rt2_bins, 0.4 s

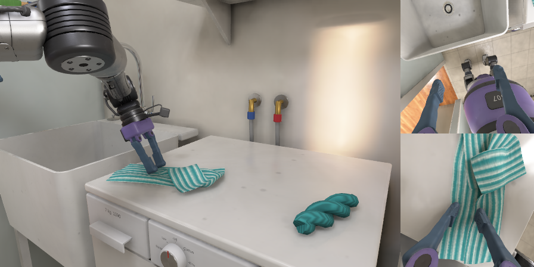R 587 -296 20, 10 -41 -91, -95 -31 4, 33. L 375 93 252, 0 0 -100, 0 -100 0, 100. Camera 107 -800 273, 78 58 -24, 59 -81 -2

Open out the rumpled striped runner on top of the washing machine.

0 115 124 127 128 127 128 23 128 128 128 128 128 128 0
